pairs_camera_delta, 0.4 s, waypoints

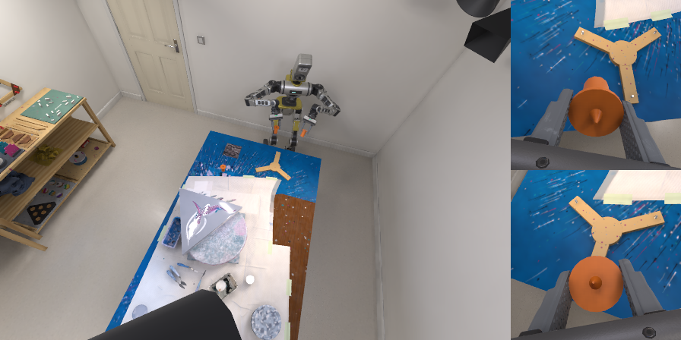R 181 -359 1965, 9 95 30, -97 15 -19, 48. L 421 -333 1957, -39 86 31, -85 -47 23, 48. Base. Camera 2489, 7 -55 -83

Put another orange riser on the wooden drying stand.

R: position x=+1 y=+1 z=-1 rotation rx=+0.0 ry=-0.1 rz=+0.1 grip=-10 | L: position x=+3 y=+0 z=+0 rotation rx=-0.1 ry=-0.1 rz=+0.1 grip=-10 | base forward=-17 left=+0 turn_left=-6.9
